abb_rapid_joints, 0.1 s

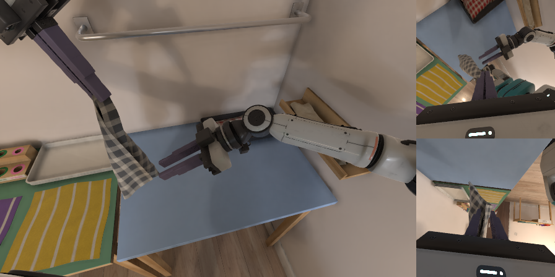R joints 71 20 -89 88 125 -44 -65, 388 156 188, -27 82 -50, -95 -31 0, 27. L joints 106 63 -77 98 126 -102 -142, 398 243 401, -10 -44 -89, -12 -89 45, 2. Torso joints 385. Base. Head 8 48. Camera 148 11 592, 66 9 -74, 14 -99 0
T_ROB_R: MoveAbsJ [71.3,19.8,-89.0,87.9,125.0,-44.1,-64.9], vmax, fine, tool0;
T_ROB_R: g_MoveTo 27.0;
T_ROB_L: MoveAbsJ [106.0,62.7,-77.0,97.7,126.5,-102.4,-141.6], vmax, fine, tool0;
T_ROB_L: g_MoveTo 1.9;
Set_torso [385.0];
Set_base [0.0,0.0,0.0];
Set_head [8.0,48.1];

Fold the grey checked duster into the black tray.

T_ROB_R: MoveAbsJ [71.3,19.7,-89.1,87.9,124.8,-43.9,-64.7], vmax, fine, tool0;
T_ROB_L: g_MoveTo 0.0;
Set_base [-0.2,0.0,0.0];
